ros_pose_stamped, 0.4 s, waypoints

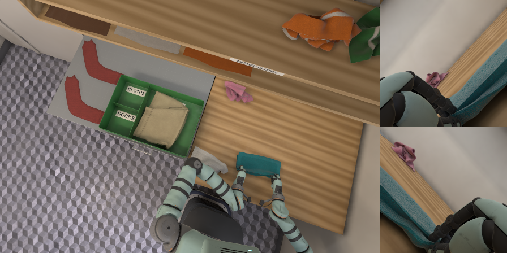R 482 -222 807, 49 8 -87, 86 14 50, 0, tips 13 29 105, 20 41 105, 4 43 106. L 457 -41 808, 50 6 -86, -86 -9 -50, 4, tips 14 -28 105, 19 -45 106, 6 -46 106. Base. Camera 336 216 2073, 19 8 -98, 36 -93 0
right_pose: {position: {x: 0.4822, y: -0.2216, z: 0.8075}, orientation: {x: 0.624, y: 0.738, z: 0.195, w: 0.166}}
right_gripper: {position: 0.0003}
right_thumb: {thumb_x: 0.0129, thumb_y: 0.0293, thumb_z: 0.1047}
right_index: {index_x: 0.0203, index_y: 0.0415, index_z: 0.1052}
right_middle: {middle_x: 0.0042, middle_y: 0.0431, middle_z: 0.1057}
left_pose: {position: {x: 0.4569, y: -0.0410, z: 0.8076}, orientation: {x: -0.719, y: 0.645, z: -0.173, w: 0.194}}
left_gripper: {position: 0.0043}
left_thumb: {thumb_x: 0.0142, thumb_y: -0.0284, thumb_z: 0.1047}
left_index: {index_x: 0.0193, index_y: -0.0445, index_z: 0.1062}
left_middle: {middle_x: 0.0061, middle_y: -0.0460, middle_z: 0.1057}
base: {forward: 0.0000, left: 0.0000, turn_left: 0.000}

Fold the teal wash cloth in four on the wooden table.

right_pose: {position: {x: 0.4821, y: -0.2216, z: 0.8073}, orientation: {x: 0.624, y: 0.738, z: 0.195, w: 0.166}}
right_gripper: {position: 0.0417}
right_thumb: {thumb_x: 0.0129, thumb_y: 0.0118, thumb_z: 0.1045}
right_index: {index_x: 0.0175, index_y: 0.0667, index_z: 0.1053}
right_middle: {middle_x: 0.0036, middle_y: 0.0661, middle_z: 0.1050}
left_pose: {position: {x: 0.4567, y: -0.0411, z: 0.8078}, orientation: {x: -0.719, y: 0.645, z: -0.173, w: 0.195}}
left_gripper: {position: 0.0427}
left_thumb: {thumb_x: 0.0124, thumb_y: -0.0111, thumb_z: 0.1043}
left_index: {index_x: 0.0180, index_y: -0.0661, index_z: 0.1054}
left_middle: {middle_x: 0.0033, middle_y: -0.0659, middle_z: 0.1051}
base: {forward: 0.0000, left: -0.0001, turn_left: 0.000}
